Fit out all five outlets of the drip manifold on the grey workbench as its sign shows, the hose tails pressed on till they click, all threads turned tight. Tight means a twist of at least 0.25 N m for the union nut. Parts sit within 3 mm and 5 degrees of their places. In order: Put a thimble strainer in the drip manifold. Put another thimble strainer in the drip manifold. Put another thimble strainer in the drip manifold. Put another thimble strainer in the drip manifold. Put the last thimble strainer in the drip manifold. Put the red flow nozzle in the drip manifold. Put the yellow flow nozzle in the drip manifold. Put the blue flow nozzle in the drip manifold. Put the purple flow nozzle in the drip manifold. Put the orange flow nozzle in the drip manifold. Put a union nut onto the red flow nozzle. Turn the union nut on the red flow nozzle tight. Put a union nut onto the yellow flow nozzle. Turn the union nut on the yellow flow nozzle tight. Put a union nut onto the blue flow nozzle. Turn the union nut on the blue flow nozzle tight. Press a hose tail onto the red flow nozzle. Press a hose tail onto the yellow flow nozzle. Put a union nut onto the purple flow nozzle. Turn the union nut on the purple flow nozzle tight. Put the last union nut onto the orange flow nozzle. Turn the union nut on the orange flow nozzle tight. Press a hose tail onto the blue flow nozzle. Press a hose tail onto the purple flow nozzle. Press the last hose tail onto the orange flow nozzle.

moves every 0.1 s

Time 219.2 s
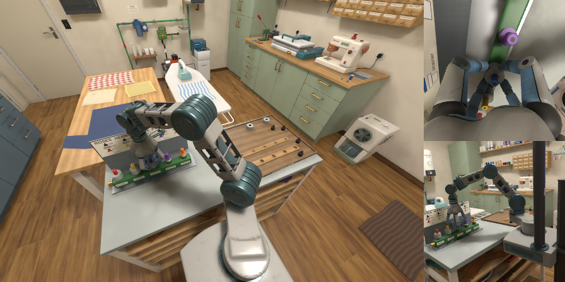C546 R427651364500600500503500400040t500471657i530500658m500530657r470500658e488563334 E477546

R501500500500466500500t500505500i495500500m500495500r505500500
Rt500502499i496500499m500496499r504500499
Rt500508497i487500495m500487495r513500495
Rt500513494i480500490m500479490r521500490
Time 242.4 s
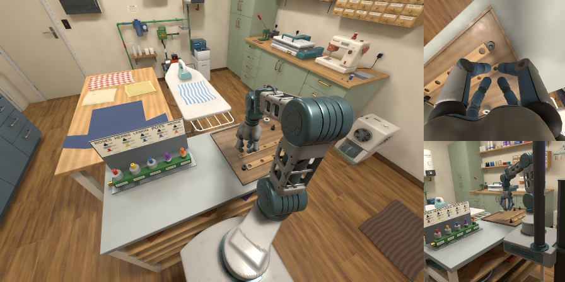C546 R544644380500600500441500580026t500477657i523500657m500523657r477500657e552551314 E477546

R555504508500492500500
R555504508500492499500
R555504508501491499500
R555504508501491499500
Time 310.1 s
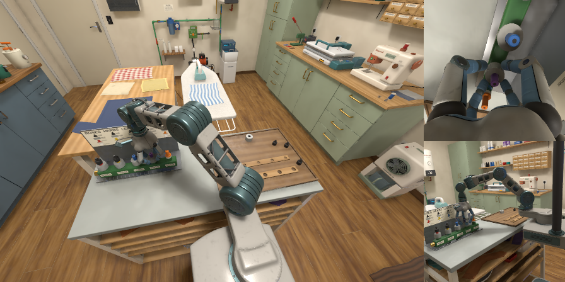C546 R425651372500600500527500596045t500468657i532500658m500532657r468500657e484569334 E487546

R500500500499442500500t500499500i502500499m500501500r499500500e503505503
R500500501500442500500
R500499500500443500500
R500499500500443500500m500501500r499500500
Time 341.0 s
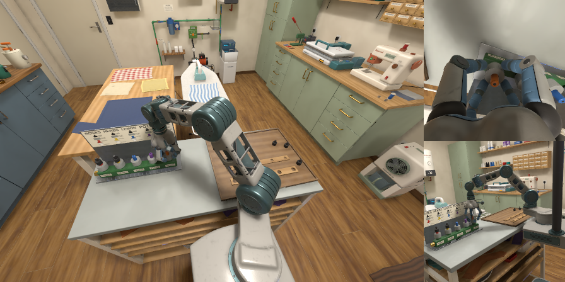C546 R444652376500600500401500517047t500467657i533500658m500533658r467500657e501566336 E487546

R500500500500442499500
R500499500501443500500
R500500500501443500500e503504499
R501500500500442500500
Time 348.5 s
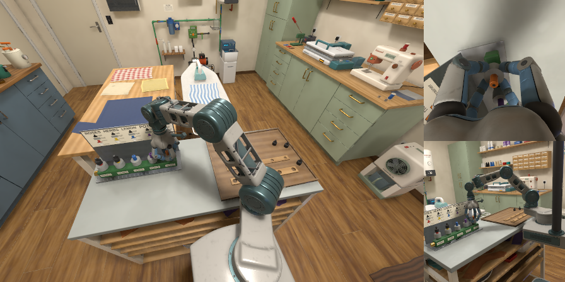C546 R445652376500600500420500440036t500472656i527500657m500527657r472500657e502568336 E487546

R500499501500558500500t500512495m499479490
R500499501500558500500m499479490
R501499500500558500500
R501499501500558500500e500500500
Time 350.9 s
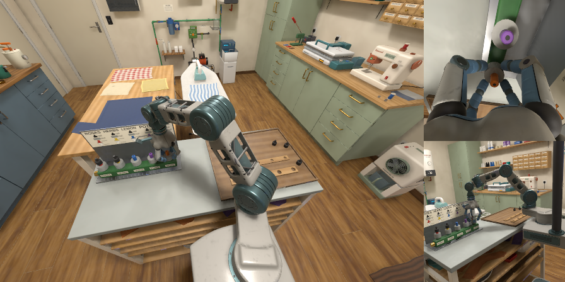C546 R444653376500600501527499596045t500468657i532500657m500532657r468500657e500565335 E487546

R500500499500442500500t500499501i501500500
R501500500500442500500i501500500m500501500
R500500501500442499500t500499500
R499500500500442499500
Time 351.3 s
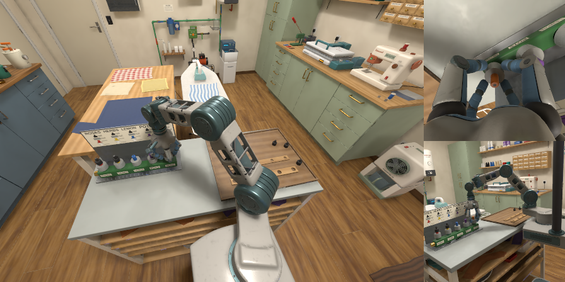C546 R444653376500600501446500584047t500467657i533500657m500533657r467500657e500565336 E487546

R500500500500443500500
R501500500500443500500e503505501
R501500500500442500500
R500500500500442499500
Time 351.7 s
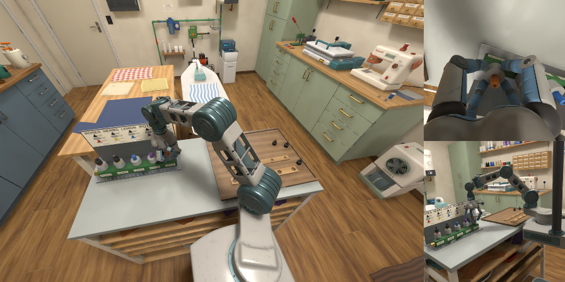C546 R444653376500600500404500527047t500467657i533500657m500533657r467500657e501567336 E487546

R499499500500442500500
R500500500500442500500
R501500500500442500500
R500500500500443500500
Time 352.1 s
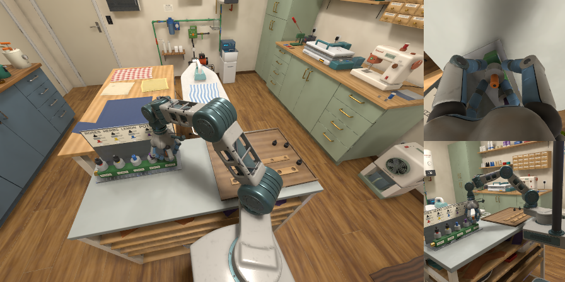C546 R444652376500600500421500438047t500467657i533500657m500533657r467500657e501567336 E487546

R500500500500443500500
R500500500501442500500t500504500i496500500m500496500r504500500
R500500500501442500500e502505500
R500500500500446500500t500504500m500496500r504500500
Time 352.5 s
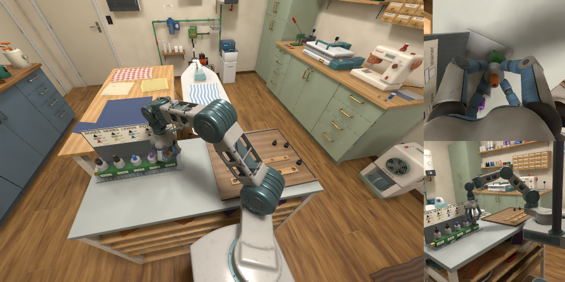C546 R444653376500600500492500400041t500470657i530500657m500530657r470500657e502568336 E487546

R500500500500466500500t500504500i496500500m500496500r504500500
Rt500504500m500496500r504500500
Rt500502500i496500500m500501500r499500500
Rt500504498i493500497m500492497r507500497
Rt500510495i485500493m500484493r516500493
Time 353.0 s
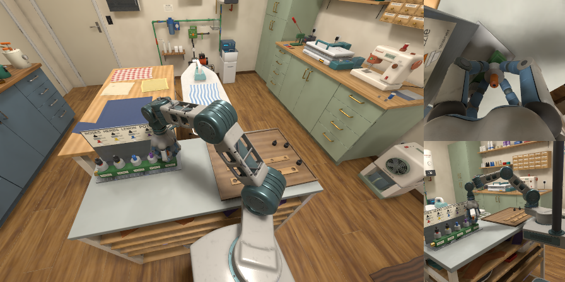C546 R444653376500600500512500401038t500472658i528500657m500529657r471500657e502569336 E487546

Rt500512494i482500491m500480491r520500491
Rt500509496i486500494m500485494r515500494
Ri486500494m500485494r515500494
hold
R500497499t500510496i485500493m500484493r516500493
Rm500483493
Ri483500492m500482492r518500492
Rt500512495i481500491m500480491r520500491
Rt500513494i480500490m500479490r521500490
hold
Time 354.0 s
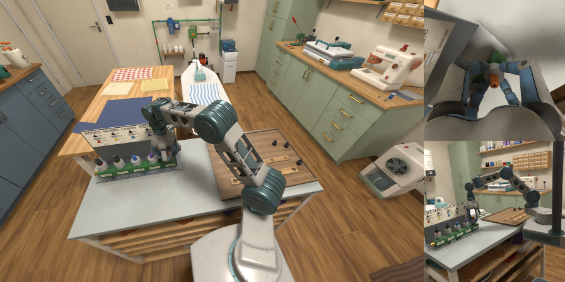C546 R444653376500600500512500401035t500473656i527500656m500527657r473500657e502569336 E487546

R501497499500511500500
R501497499500532500500
R500497499500548500500
R500497499500554500500
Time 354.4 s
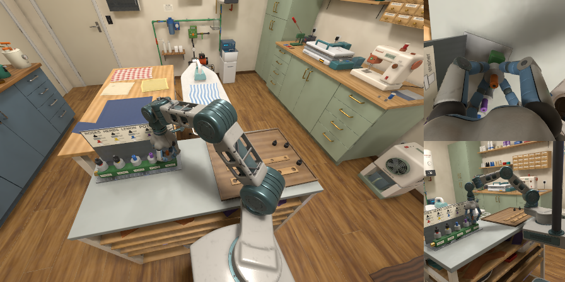C546 R444653376500600500464500407035t500473656i526500656m500527657r473500657e502568336 E487546

R500497500500555500500
R500497500500555500500
R500497500500555500500
R500497500500555500500e501499499
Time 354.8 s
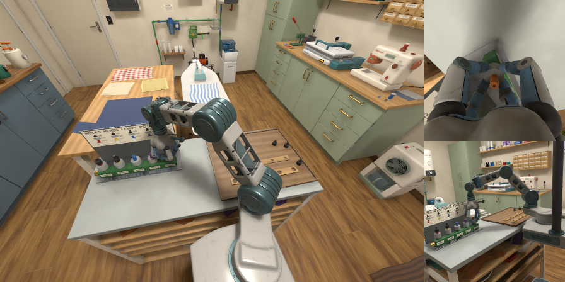C546 R444653376500600500408500460035t500473656i526500656m500527657r473500657e501567336 E487546

R500497500500555500500
R501497500500554500500
R500497500500554500500
R500497500500555500500
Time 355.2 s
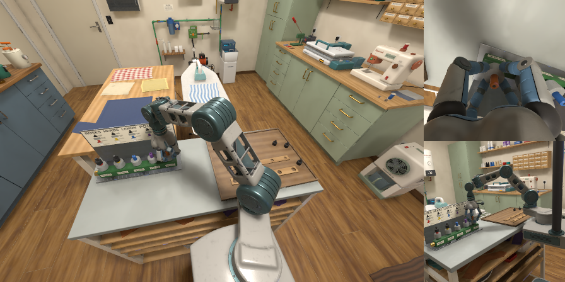C546 R444653376500600500407500536035t500473656i526500656m500527657r473500657e501566336 E487546

R501497500500548500500
R501497500500534500500
R501497500500524500500e502502500
R501497500500521500500
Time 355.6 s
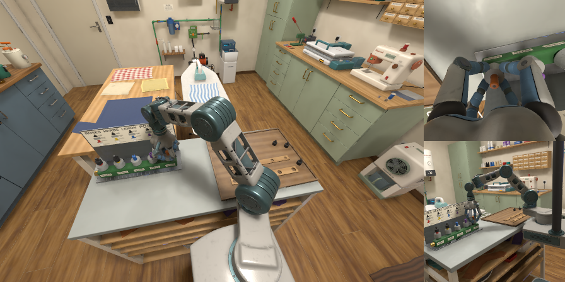C546 R445653376500600501434500575035t500473656i527500656m500527657r473500657e501566336 E487546

R501497500500521500500
R501497500500520500500
R501497500500520500500
R501497500500521500500
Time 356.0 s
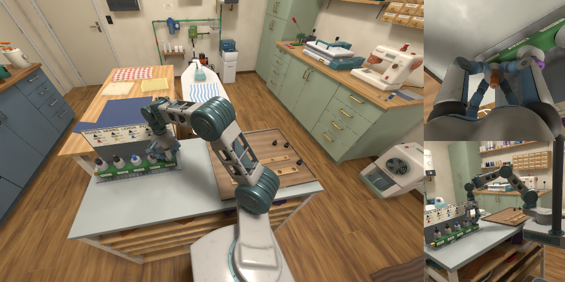C546 R444653376500600501459500591035t500473656i527500656m500527657r473500657e500566335 E487546

R501497500500521500500
R501497500500521501500
R501497500500518501500
R501497500500513500500
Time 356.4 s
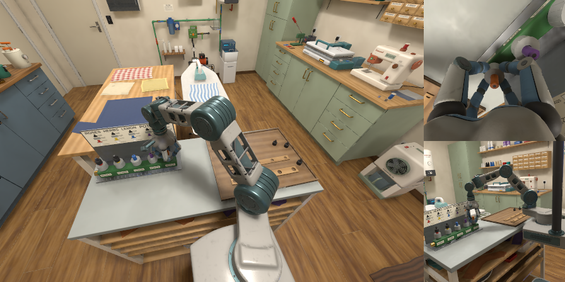C546 R444653376500600500483499599035t500473656i527500656m500527657r473500657e500565335 E487546

R500500500500499500500
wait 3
R501499500
Rt500511496i483500492m500482492r518500492
R501499500500500500500t500504498i493500497m500492497r508500497
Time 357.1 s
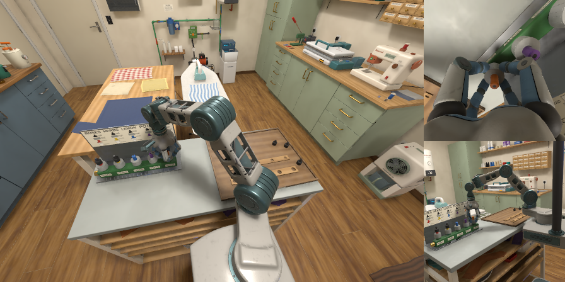C546 R444653376500600501480499598035t500473656i527500656m500527657r473500657e500565335 E487546

Rt500499500i501500500m500501500r499500500
Rt500497500i503500500m500503500r497500500
R500498500t500496500i504500500m500505500r495500500
R500491500t500494500i505500500m500506500r494500500
R500481499i505500500
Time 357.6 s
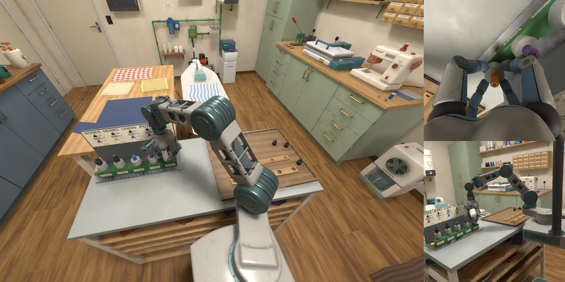C546 R444652376500600501480499598043t500469656i531500657m500531657r469500657e500565335 E487546

R500469499t500497501
R502459500i502500501
R516464503t500499501
R535476507t500503500i498500500m500497500r502500500
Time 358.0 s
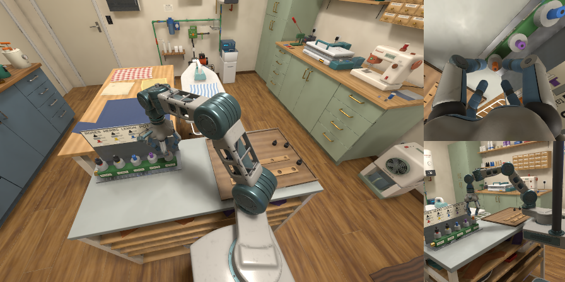C546 R447637376499600501480499598051t500465657i535500657m500535657r465500657e504561333 E487546

R549491509t500512500i488500500m500489500r511500500
R553500510m500489500
R554505510t500501500i498500500m500499500r501500500
R554506511t500505498i492500497m500491497r508500497
